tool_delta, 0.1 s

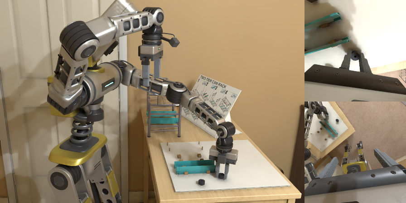R 2 266 1077, 0 100 0, -31 0 -95, 110. L 308 717 1202, 0 100 1, 92 0 -40, 24. Base. Camera 742, 0 31 95, 100 -1 0

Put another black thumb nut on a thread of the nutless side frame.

R500500500 L505496475500500498490 B500500500
